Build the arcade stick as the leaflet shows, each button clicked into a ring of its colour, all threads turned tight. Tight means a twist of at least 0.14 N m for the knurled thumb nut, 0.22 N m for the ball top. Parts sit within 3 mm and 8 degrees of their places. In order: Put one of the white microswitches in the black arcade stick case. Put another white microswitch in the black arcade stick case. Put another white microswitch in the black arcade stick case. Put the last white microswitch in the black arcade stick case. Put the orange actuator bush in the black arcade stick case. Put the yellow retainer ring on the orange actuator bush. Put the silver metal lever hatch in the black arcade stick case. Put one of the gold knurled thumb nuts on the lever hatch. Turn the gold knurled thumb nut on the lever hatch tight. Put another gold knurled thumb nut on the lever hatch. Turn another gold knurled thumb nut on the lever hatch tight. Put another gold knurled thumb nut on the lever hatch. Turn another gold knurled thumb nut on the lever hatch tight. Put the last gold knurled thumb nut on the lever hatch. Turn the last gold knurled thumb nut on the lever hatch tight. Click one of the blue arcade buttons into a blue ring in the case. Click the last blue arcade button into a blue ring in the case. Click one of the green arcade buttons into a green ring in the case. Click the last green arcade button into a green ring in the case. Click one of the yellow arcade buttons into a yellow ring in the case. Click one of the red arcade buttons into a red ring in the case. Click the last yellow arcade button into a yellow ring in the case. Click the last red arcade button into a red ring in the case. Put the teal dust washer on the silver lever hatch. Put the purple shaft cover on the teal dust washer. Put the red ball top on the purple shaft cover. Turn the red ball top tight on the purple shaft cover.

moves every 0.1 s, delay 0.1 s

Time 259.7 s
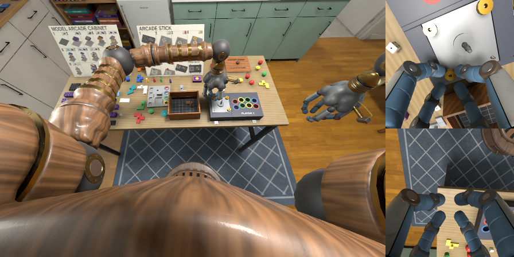C566 R643630328500600500423500563030t500475678i525500679m500525679r476500678e675564232 L534660378503600497558496419030t500525679i525500678m500476678r475500678e429591364

L500504502498452501500
L499507501499452501500t500499500
L499509501499464501500t500498499i499500499m500502499r502500499e501510497
L499509501500484501500t500494497i494500497m500507497r507500497
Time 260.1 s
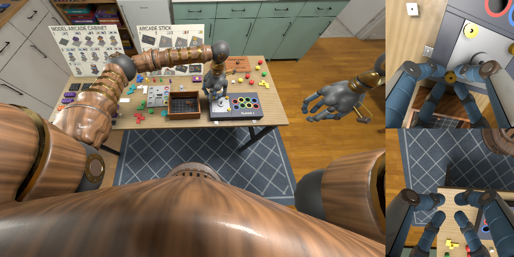C566 R643630328500600500423500563030t500475678i525500679m500525679r476500678e675564232 L534661378504600497596495472029t500524679i525500678m500476678r475500678e429596362

L500508501t500495500i496500501m500505501r504500501
L500504501500502500500t500493501i491500501m500509501r508500501
Lt500502501i497500502m500501502r502500502
Lt500499498i499500498m500501498r503500497
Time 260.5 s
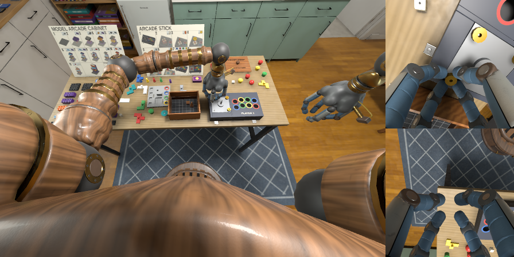C566 R643630328500600500423500563030t500475678i525500679m500525679r476500678e675564232 L534662378503600497596496474018t500520680i519500679m500483679r480500679e429597363

Lt500495494i496500494m500505494r507500493
Lt500491494i493499493m500508493r510500492
Lt500494496i495500496m500506496r508500495
L499501502500504499500t500494497i494500497m500506496r509500495
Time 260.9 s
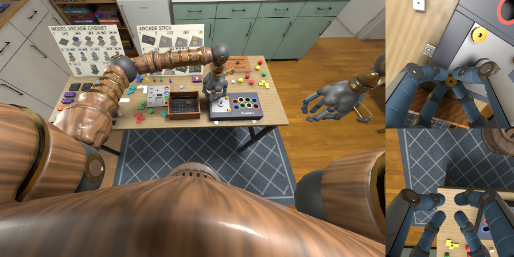C566 R643630328500600500423500563030t500475678i525500679m500525679r476500678e675564232 L534663378503600497596496473017t500520677i518500675m500484675r481500676e429597362

L499501502500510499500
L499500502501522499500
L499501502501536499500m500506497e499487504
L499501502501545499500
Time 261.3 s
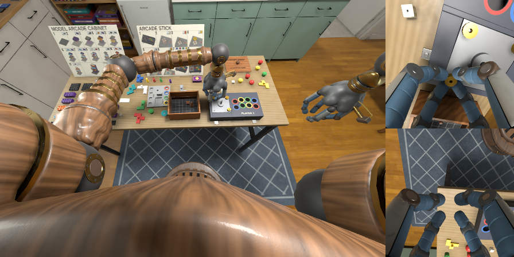C566 R643630328500600500423500563030t500475678i525500679m500525679r476500678e675564232 L534663378504600497587495451017t500520677i517500675m500484675r481501676e429596362

L499501501502548499500e500484505
L498501501502548498500
L498501502501548498500e500486504
L498501502501548499500i494502496r507498496
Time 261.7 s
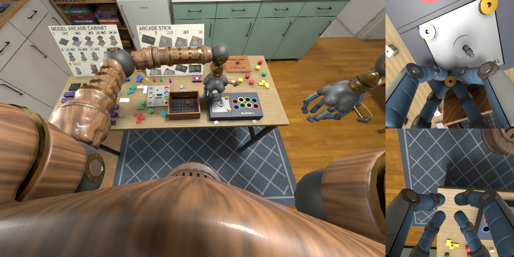C566 R643630328500600500423500563030t500475678i525500679m500525679r476500678e674563232 L534663378504600497525496403016t500520677i518500676m500484675r482501676e429590364

L498501501501548499500e503485504
L498501501501548499500
L498501502502548498500e501487503
L498501502501548498500i492502496r506500498
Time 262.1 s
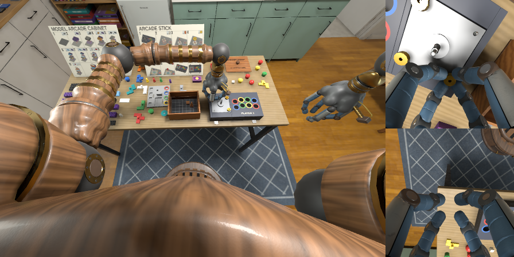C566 R643630328500600500423500563030t500475678i525500679m500525679r476500678e674563232 L534663378503600497464498407016t500519676i519500676m501483676r483500675e429587365

L498501502501548499500e502487503
L498501502502548499500
L498502501502548499500e500489502
L498502502502548498500i491503495m499508496
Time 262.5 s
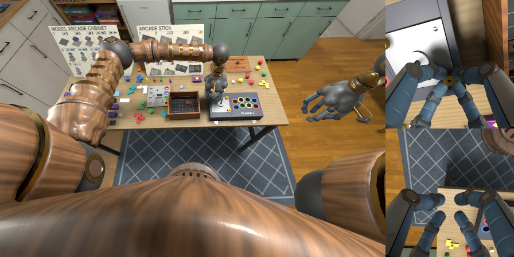C566 R643630328500600500423500563030t500475678i525500679m500525679r476500678e674564232 L534663378503600497408501462016t500518676i519499676m501482676r483500676e429582366

L498502502501548498500e500489502
L498502502501548499500
L498502502502548499500m499510494e501489502
L498502502502548499500
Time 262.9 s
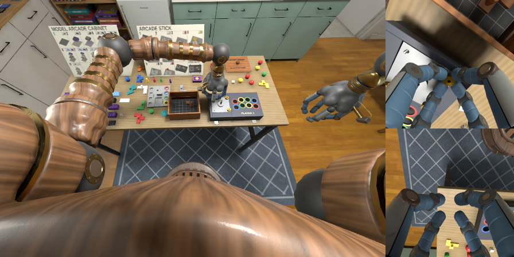C566 R643631328500600500423500563030t500475678i525500679m500525679r476500678e674564232 L534663378503600497405504532016t500518676i519500676m500482677r483500676e430579367

L498502502502548499500e501488502
L497502502501548499500
L497502502501548498500e499491501
L498502502502548498500t500498499m502511494r507499496
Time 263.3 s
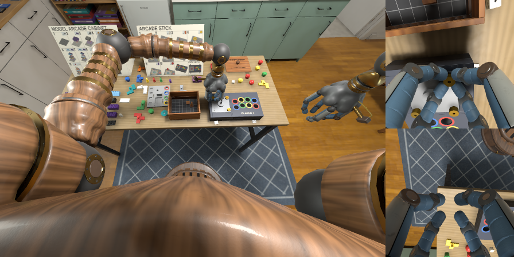C566 R643631328500600500423500563030t500475678i525500679m500525679r476500678e674564232 L534663378503600497450504587016t500517675i518500675m499482676r482500677e430577367

L498502503502548499500e502488502
L498502503502548499500
L498502503502548499500
L498502503501548498500m503511494e501491501
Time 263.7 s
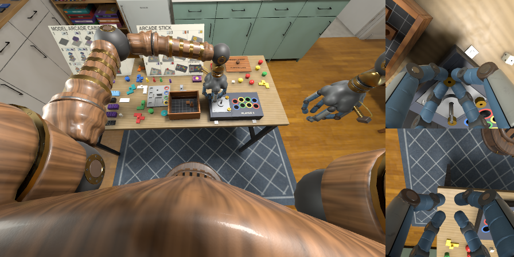C566 R643630328500600500423500563030t500475678i525500679m500525679r476500678e674563232 L534663378503600498520502598016t500517676i518500675m499482676r482500677e430574368

L498502503501548498500
L498502503502548499500i494501497r508499495
L498502503502548499500e501491501
L498502503501548498500
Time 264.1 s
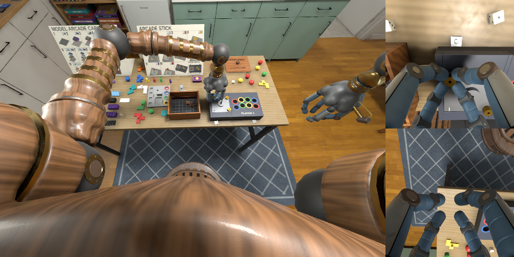C566 R643630328500600500423500563030t500475678i525500679m500525679r476500678e675564232 L534663378503600497580499561016t500518676i517501675m499483676r482500676e431573368

L498502503501538499500
L498502503501520499500
Le501492501
hold
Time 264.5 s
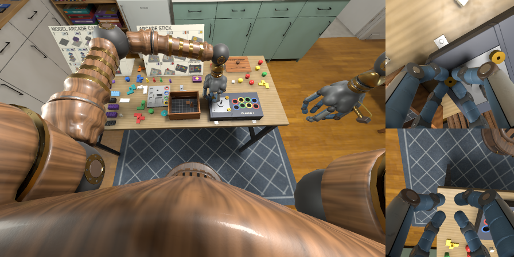C566 R643630328500600500423500563030t500475678i525500679m500525679r476500678e675564232 L534663378504600497596497529016t500519676i517501675m499483676r482500676e430573368

hold
L499502501
hold
hold
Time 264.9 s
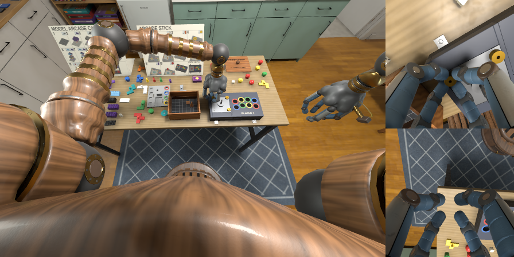C566 R643630328500600500423500563030t500475678i525500679m500525679r476500678e675563232 L534663378504600497596497529016t500519676i517501675m499483676r482500676e430571368

Li495499498m503509495
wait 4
L499502502500499500500t500497499i496499498m502507496r506499497
L499502503500498500500t500499500i498500499m501502499r502500499
L499502503500498500500t500501500i501500500m500499500r499500500
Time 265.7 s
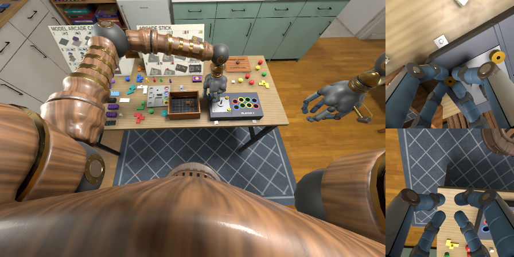C566 R643630328500600500423500563030t500475678i525500679m500525679r476500678e675563232 L534663378504600498595497531017t500519677i518501676m500483676r481500676e430571368

L498502503500498500500m500499500r499500500
L499502503499497500500t500501500i501500500
L499501502499497500500
L499495502500495501500
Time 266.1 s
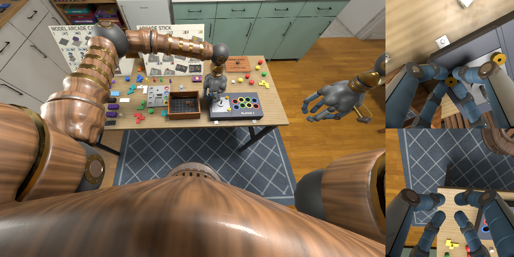C566 R643630328500600500423500563030t500475678i525500679m500525679r476500678e675563232 L534663378504600497594497534019t500520677i519501676m499482676r479500677e430572368

L499490501500490501500r502500499
L500492501499475501500t500500499r503500498e501490501
L500498501498461501500t500501500i501500501m500498501r500500499e499497500
L500502501498454501500t500503501i504499502m500496502r497500501e500499500
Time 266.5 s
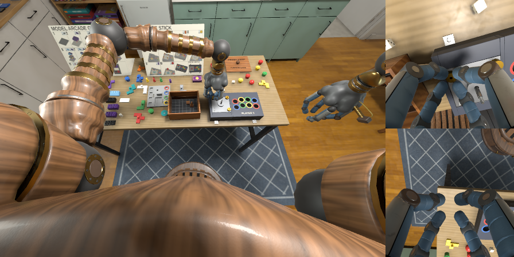C566 R643630328500600500423500563030t500475678i525500679m500525679r476500678e675563232 L534659378503600497576499565020t500521676i519501676m500482676r481500676e430570368

L499502501499453501500t500503502i505499502m500495502r495500502
L499502501499453502500t500503502i505499502m500495502r496500503
L500501501498453502500r497500502e501500500
L500502501498454501500t500501501e501498500
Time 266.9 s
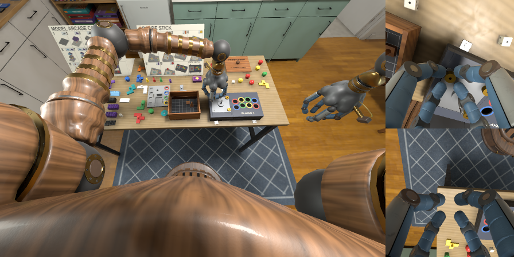C566 R643630328500600500423500563030t500475678i525500679m500525679r476500678e675563232 L534660378503600497514502599028t500524678i524500678m500476678r476500679e430572368

L499502501499454501500t500501500
L499502501498453502500e500500500
L500502501498453502500
L500501502498453501500m500499500e503498501
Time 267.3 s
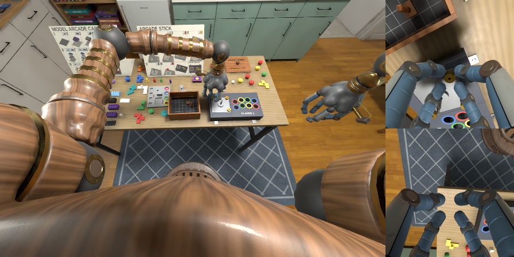C566 R643631328500600500423500563030t500475678i525500679m500525679r476500678e675564232 L534660378503600497447504584030t500525679i524500678m500476678r476500679e430574368

L500501501499453501500
L499501501499453501500
L500502501498454501500e502501500
L499502501498454502500
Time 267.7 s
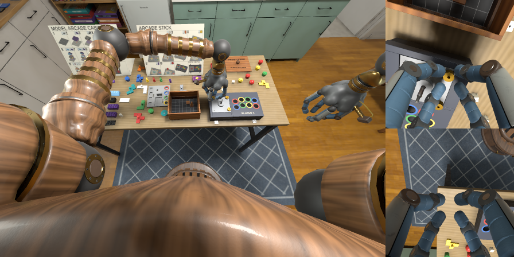C566 R643630328500600500423500563030t500475678i525500679m500525679r476500678e675563232 L534659378503600498407504537031t500525678i524500678m500475679r475500679e430574367

L499502501498453502500e501500500
L499502501498453501500
L499502502498453501500e500501500
L500502501499453501500
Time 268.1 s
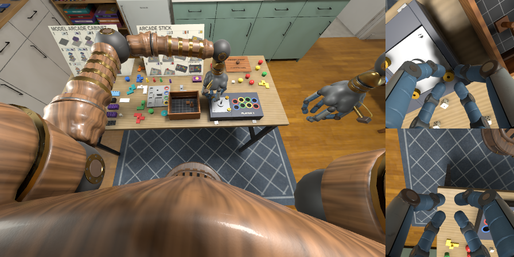C566 R643630328500600500423500563030t500475678i525500679m500525679r476500678e675563232 L534660378503600497409501459031t500525678i524500678m500475679r475500679e430577367

L500501501499454501500
L499501501498454501500e499504499
L499502502498453502500
L499502501498453502500e501501500
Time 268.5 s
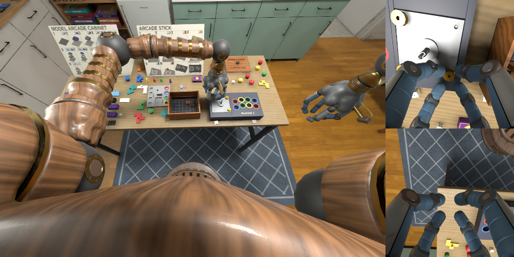C566 R643630328500600500423500563030t500475678i525500679m500525679r476500678e675564232 L534660378503600497457498410031t500525678i524500678m500475679r475500679e429580367

L500502501499453501500
L499504501499453501500e499505499
L499507501498454501500e501506499
L499509501499466501500t500498499i497500499m500503499r503500499
